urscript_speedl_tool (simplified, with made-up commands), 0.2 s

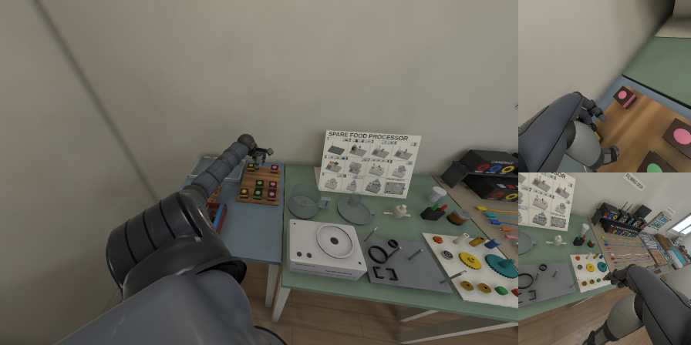R 489 307 78, 0 100 0, 81 0 59, 96, tips 15 -12 123, 21 106 124, 4 106 125, -13 107 122, -28 104 102. L 7 574 700, 0 100 -1, -45 -1 -89, 28, tips 15 -17 124, 15 -76 125, 7 -43 74, -10 -40 66, -21 -39 59. Base. Head 54 41. Camera 659, 0 66 75, 100 0 0

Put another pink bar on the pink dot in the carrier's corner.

right: speedl(in_tool([0.000, 0.000, 0.000, 0.00, 0.00, 0.00]), a=5)
right: rq_move(0)
right: set_thumb([0.000, 0.000, 0.000])
right: set_index([0.000, 0.000, 0.000])
right: set_middle([0.000, 0.000, 0.000])
right: set_ring([0.000, 0.000, 0.000])
right: set_little([0.000, 0.000, 0.000])
left: speedl(in_tool([0.121, -0.178, 0.028, 0.03, 0.00, -0.44]), a=5)
left: rq_move(180)
left: set_thumb([0.000, 0.000, 0.000])
left: set_index([0.000, 0.000, 0.000])
left: set_middle([0.000, 0.000, 0.000])
left: set_ring([0.000, 0.000, 0.000])
left: set_little([0.000, 0.000, 0.000])
set_base([0.000, 0.000, 0.00])
set_head([0.00, 0.00])
